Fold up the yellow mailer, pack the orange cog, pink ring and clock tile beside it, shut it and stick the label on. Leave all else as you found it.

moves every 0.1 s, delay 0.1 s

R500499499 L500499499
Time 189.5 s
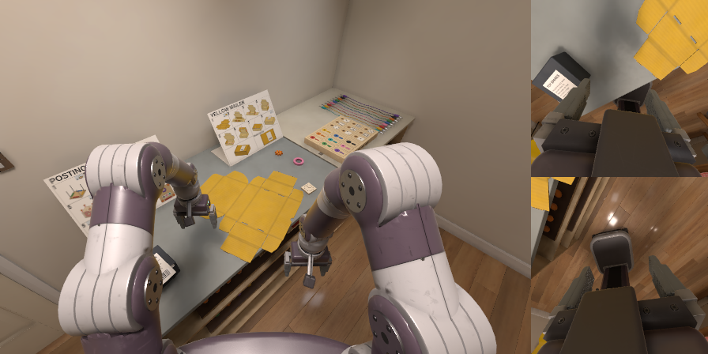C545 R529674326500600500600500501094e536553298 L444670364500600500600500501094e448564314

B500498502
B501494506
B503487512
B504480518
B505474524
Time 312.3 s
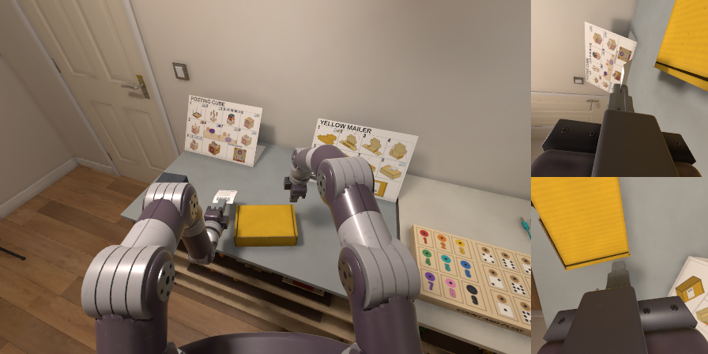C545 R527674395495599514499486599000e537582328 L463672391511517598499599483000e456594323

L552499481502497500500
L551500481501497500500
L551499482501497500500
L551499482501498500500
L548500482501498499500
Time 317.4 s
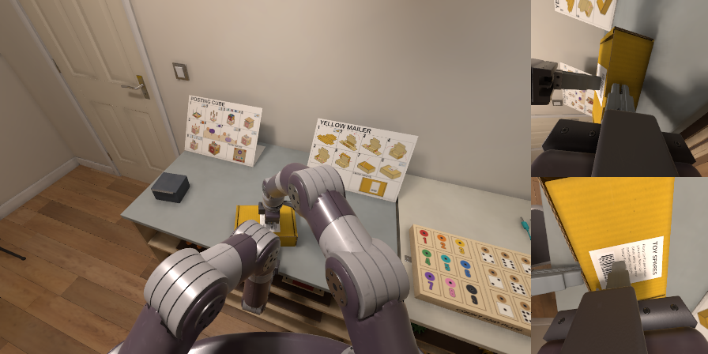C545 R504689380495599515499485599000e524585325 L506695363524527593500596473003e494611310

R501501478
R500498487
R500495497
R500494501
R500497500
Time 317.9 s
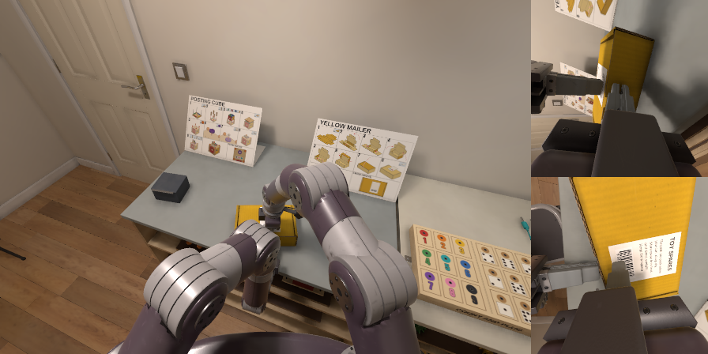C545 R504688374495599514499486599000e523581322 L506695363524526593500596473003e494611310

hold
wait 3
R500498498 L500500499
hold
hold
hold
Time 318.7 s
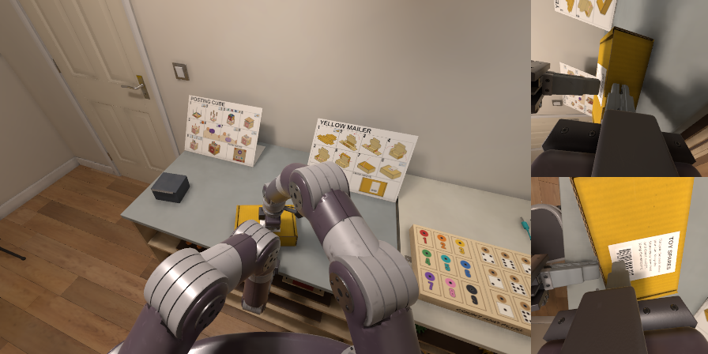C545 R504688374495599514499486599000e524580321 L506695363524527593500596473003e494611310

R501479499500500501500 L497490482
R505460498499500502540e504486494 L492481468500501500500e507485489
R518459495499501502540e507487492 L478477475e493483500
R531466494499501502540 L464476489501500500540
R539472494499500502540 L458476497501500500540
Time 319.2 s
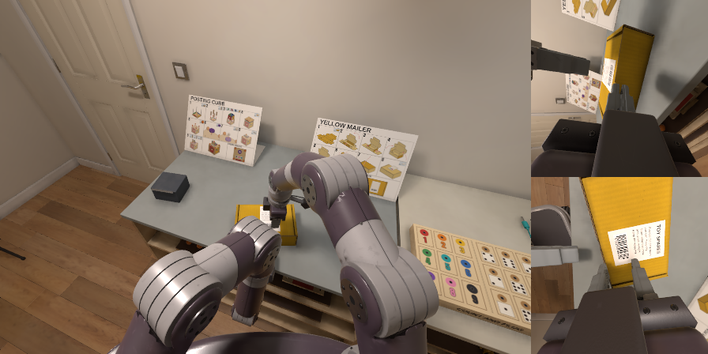C545 R510673373493599513500487599049e528572317 L499687354525527593500596472003e494605309

R542477494498500501540 L456477499500500500540
R543479493498500501515 L456476498500500499540
R541479492499500501500 L456475497501500499539
R525486495 L456476496
R509495498 L459478496
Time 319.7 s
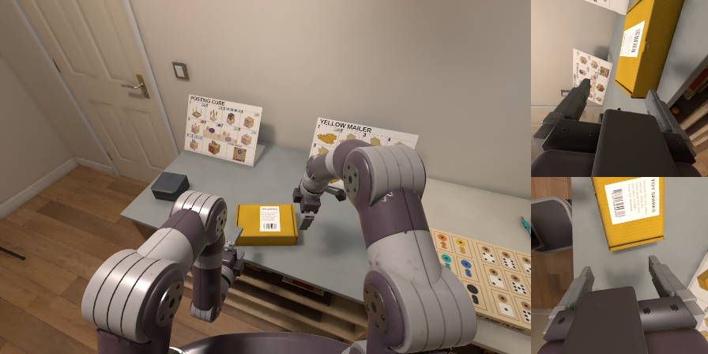C545 R531661370489599511500489599093e541561310 L476674353526527593500596472094e469594316

L474486498
hold
hold
hold
Re500492508 Le502501500
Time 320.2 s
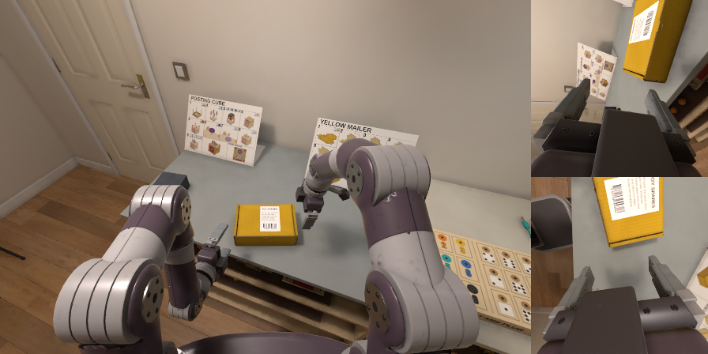C545 R532661370490599511500489599093e543561309 L468669352526527593501596472094e453588316

hold
hold
hold
hold
hold
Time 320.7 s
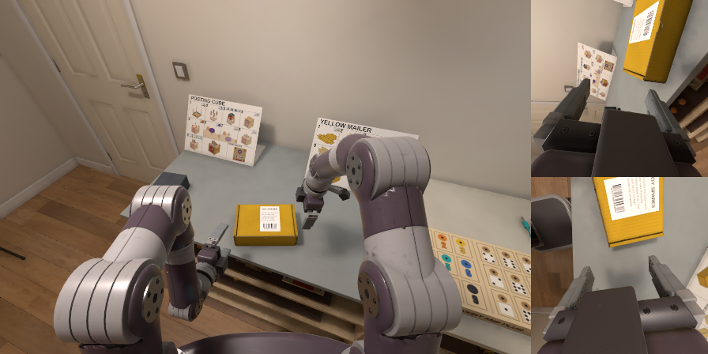C545 R532661370490599511500489599093e543559311 L468669352525526593501596473094e453588316

hold
hold
hold
hold
hold
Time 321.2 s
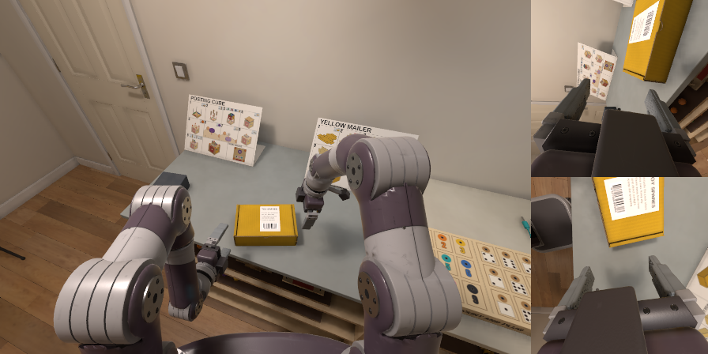C545 R532661370490599511500489599093e543559311 L468669352525526593501596473094e453588316

hold
hold
hold
hold
hold
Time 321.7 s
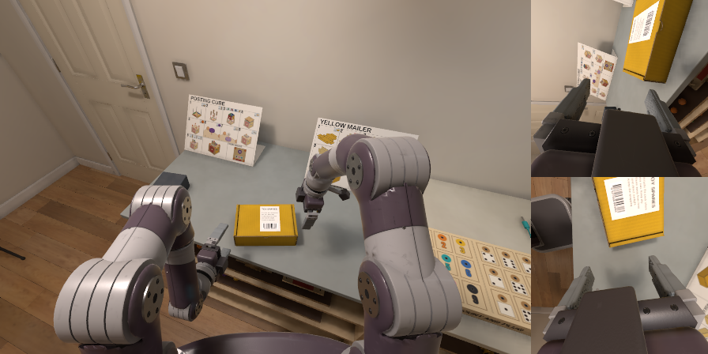C545 R532661370490599511500489599093e542559311 L468669352525526593501596473094e453588316

done
